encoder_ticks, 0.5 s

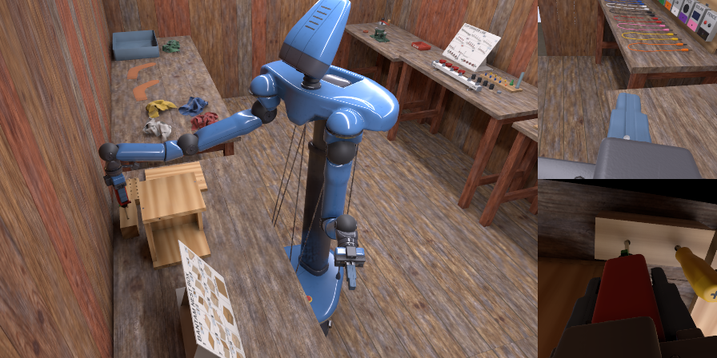R joints 20 69 35 0 -105 -12, 706 -441 207, -2 0 -100, -13 -99 0, 46. L joints 47 -4 142 1 -64 -1, 401 553 276, 67 69 -27, 72 -70 0, 0. Torso joints 584. Base. Camera 1164 964 1300, -55 -58 -60, -73 68 2
2272,2832,2444,2044,856,1908,46,2584,2002,3666,2065,1324,2036,0,584,0,0,2048

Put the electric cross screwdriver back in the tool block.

2272,2818,2378,2044,935,1908,36,2585,2002,3665,2066,1325,2035,0,584,0,0,2048
